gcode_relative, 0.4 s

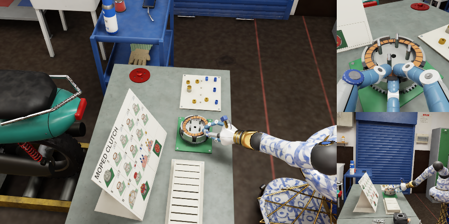R 562 -205 84, 65 -64 -41, -75 -48 -45, 7, tips 0 -11 146, 9 4 146, -12 8 147. Base. Camera 835 617 1212, -9 -64 -76, -99 15 -1

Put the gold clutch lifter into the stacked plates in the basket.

G91 G1 X-10.3 Y11.2 Z-0.2 A2.1 B1.9 C-0.1 S18.0
M100 (thumb) 0.0 -2.6 0.0
M100 (index) 2.1 1.7 0.0
M100 (middle) -2.3 0.9 -0.4
